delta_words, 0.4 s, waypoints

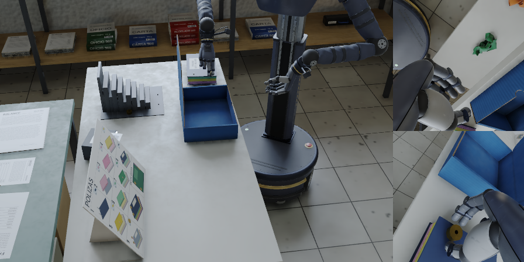R 49 1179 1959, -1 100 1, 1 1 -100, 34, tips 15 23 124, 24 71 125, 6 71 125, -10 40 62, -22 40 56. L 300 1130 1737, -97 21 9, -21 -98 2, 24, tips 15 -28 124, 21 -66 125, 4 -66 125, -12 -67 122, -28 -69 109. Base. Camera 2046, -1 62 78, 100 2 0

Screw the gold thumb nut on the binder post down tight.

R up 2 near 2 ccw 43 tipright 1 close 1t500500500i500500500m500500500r500500503l500499504 L right 1 near 1 tipaway 0 open 1t500500500i500500500m500500500r500500500l500500500 B500500500
